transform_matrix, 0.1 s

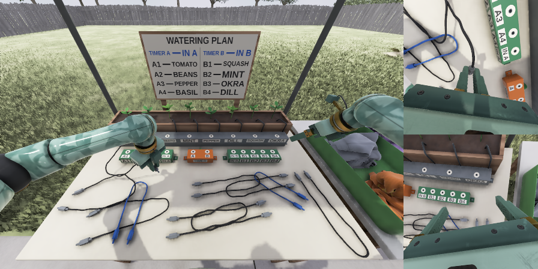R 557 -421 200, 48 15 -87, 34 -94 2, 110. L 468 190 111, 3 5 -100, 83 -56 0, 13. Base. Head 0 43. Camera 159 0 573, 73 0 -68, 0 -100 0
right matrix: 0.812 0.335 0.477 0.557 0.299 -0.942 0.152 -0.421 0.501 0.019 -0.865 0.200; gripper: 0.110
left matrix: 0.554 0.832 0.034 0.468 0.830 -0.555 0.053 0.190 0.063 -0.001 -0.998 0.111; gripper: 0.013
base: 0.000 0.000 0.000
head: -0.002 0.750

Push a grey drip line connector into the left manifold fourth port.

right matrix: 0.812 0.336 0.478 0.557 0.299 -0.942 0.153 -0.420 0.501 0.019 -0.865 0.200
left matrix: 0.692 0.704 0.160 0.488 0.685 -0.710 0.163 0.198 0.228 -0.003 -0.974 0.118; gripper: 0.000
